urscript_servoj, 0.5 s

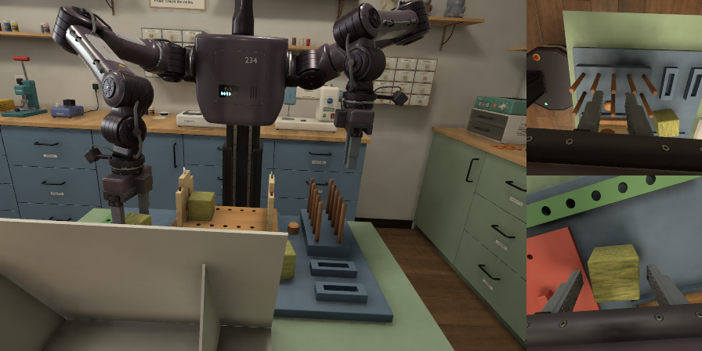R joints 107 33 -125 91 -64 13 67, 524 -197 67, 0 0 -100, -99 17 0, 80. L joints 134 52 -130 108 -79 24 46, 461 284 214, 0 0 -100, 100 -6 0, 28. Torso joints 723. Base. Camera 1146 89 409, -94 0 -33, -2 100 5
servoj([1.8611, 0.5759, -2.1845, 1.5850, -1.1135, 0.2290, 1.1622]) # right
rq_move(69) # right
servoj([2.3474, 0.9003, -2.2660, 1.8880, -1.3835, 0.4111, 0.8033]) # left
rq_move(191) # left
set_torso([0.723])
set_base([0.000, 0.000, 0.0000])

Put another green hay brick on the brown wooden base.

servoj([1.8641, 0.5821, -2.1822, 1.5900, -1.1151, 0.2294, 1.1606]) # right
rq_move(150) # right
servoj([2.3467, 0.8998, -2.2662, 1.8872, -1.3832, 0.4112, 0.8028]) # left
set_base([0.000, 0.000, 0.0002])
